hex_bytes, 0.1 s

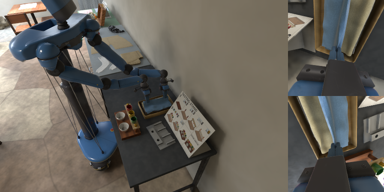R -3 1094 1107, 14 96 -24, 32 -28 -91, 5. L 160 1095 1165, 9 96 -26, -33 27 90, 5. Base. Camera 2015, -2 68 73, 100 3 0

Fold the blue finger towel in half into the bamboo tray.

7FE7B88248038107F2F4280184B81E800800800F32800800800
